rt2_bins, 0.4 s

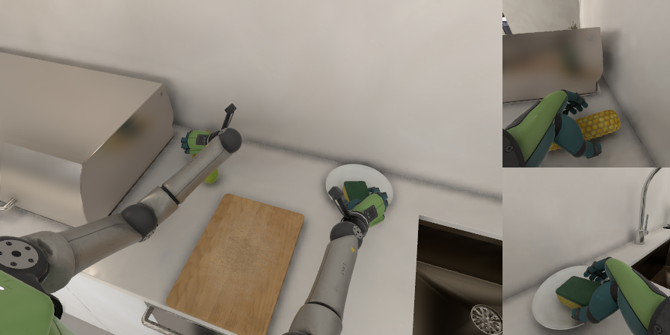R 823 130 46, 44 64 -63, 90 -36 26, 66, tips 15 6 125, 21 86 126, 4 87 126, -13 88 122, -29 86 110. L 589 613 45, 31 49 -81, 69 -70 -16, 74, tips 15 -2 124, 21 -91 125, 4 -91 125, -13 -92 121, -28 -93 108. Camera 232 -200 814, 39 58 -72, 81 -59 -4

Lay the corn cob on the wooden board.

0 128 128 128 128 128 128 45 128 128 127 128 128 128 129 128 128 128 129 127 128 128 128 128 128 113 128 128 128 101 128 121 128 128 136 128 128 135 128 128 135 128 128 135 129
